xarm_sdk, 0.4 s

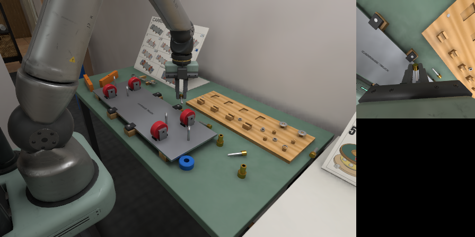R 485 84 57, -3 -5 -100, 81 -58 0, 14. Base. Camera 27 -465 423, 53 65 -55, 78 -62 1
arm.set_servo_cartesian([485.0, 84.5, 56.7, 179.9, 3.4, 54.4])
arm.set_gripper_position(112)
base.move(0.0, 0.0, 0.0)

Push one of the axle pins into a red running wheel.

arm.set_servo_cartesian([462.3, 76.5, 57.6, 180.1, 4.6, 71.1])
arm.set_gripper_position(66)
